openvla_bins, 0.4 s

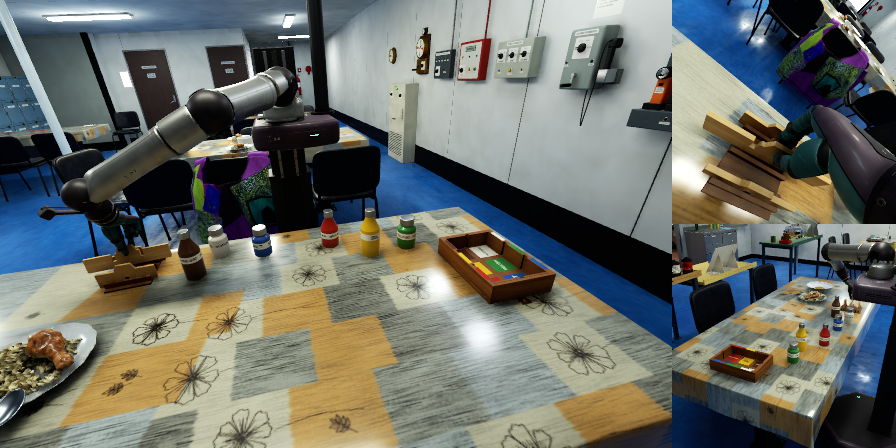R -615 74 879, 7 89 44, -27 -41 87, 3, tips 14 38 125, 24 55 126, 6 56 125, -9 40 59, -21 39 53. Base. Camera 1256, -6 -89 -44

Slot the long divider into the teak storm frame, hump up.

128 126 127 128 128 128 0 128 128 128 128 128 128 128 128 128 128 129 127 127 130 126 128 128 128
